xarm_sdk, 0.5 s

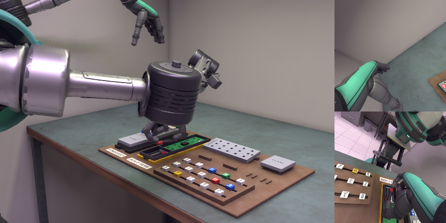R 505 -153 51, -2 2 -100, -91 41 3, 24, tips 16 20 107, 17 73 108, 6 45 64, -10 41 58, -22 41 53. L 701 126 280, 0 0 -100, -100 0 0, 96, tips 15 12 123, 21 -106 124, 4 -106 125, -13 -107 122, -28 -104 102. Base. Camera -118 -800 378, 67 69 -26, 71 -70 -1
right.set_servo_cartesian([505.2, -152.8, 51.2, 178.5, 0.4, -114.2])
right.set_gripper_position(211)
right.move_thumb(16.5, 19.9, 106.8)
right.move_index(16.9, 72.9, 108.2)
right.move_middle(6.4, 44.6, 64.1)
right.move_ring(-10.3, 41.3, 57.9)
right.move_little(-21.7, 41.3, 52.5)
left.set_servo_cartesian([701.1, 125.5, 280.2, 180.0, 0.0, -90.0])
left.set_gripper_position(850)
left.move_thumb(15.1, 12.0, 123.1)
left.move_index(21.1, -105.7, 124.2)
left.move_middle(4.0, -106.3, 125.3)
left.move_ring(-12.5, -106.9, 121.6)
left.move_little(-28.1, -104.5, 102.2)
base.move(0.0, 0.0, 0.0)

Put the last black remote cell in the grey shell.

right.set_servo_cartesian([495.9, -117.2, 28.2, 178.5, 0.2, -92.0])
right.set_gripper_position(77)
right.move_thumb(16.6, 24.7, 105.6)
right.move_index(17.6, 68.3, 106.7)
right.move_middle(6.4, 44.6, 64.0)
right.move_ring(-10.4, 41.5, 57.8)
right.move_little(-21.2, 40.9, 52.7)
left.set_servo_cartesian([700.9, 125.8, 280.2, 180.0, 0.0, -90.0])
